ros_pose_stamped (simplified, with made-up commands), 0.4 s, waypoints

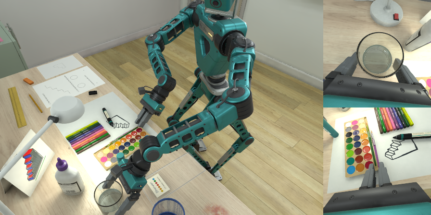R 475 238 25, 65 25 -72, 36 -93 0, 13. L 624 559 52, 64 18 -74, 28 -96 0, 94. Camera 574 927 751, -20 -71 -68, -96 27 0
right_pose: {position: {x: 0.4747, y: 0.2379, z: 0.0251}, orientation: {x: -0.911, y: -0.171, z: -0.368, w: 0.068}}
right_gripper: {position: 0.0135}
left_pose: {position: {x: 0.6243, y: 0.5587, z: 0.0516}, orientation: {x: -0.924, y: -0.131, z: -0.355, w: 0.049}}
left_gripper: {position: 0.0940}

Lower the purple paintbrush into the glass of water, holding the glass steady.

right_pose: {position: {x: 0.4698, y: 0.2351, z: 0.0191}, orientation: {x: -0.910, y: -0.173, z: -0.370, w: 0.071}}
left_pose: {position: {x: 0.6243, y: 0.5586, z: 0.0516}, orientation: {x: -0.924, y: -0.131, z: -0.356, w: 0.050}}
left_gripper: {position: 0.0670}
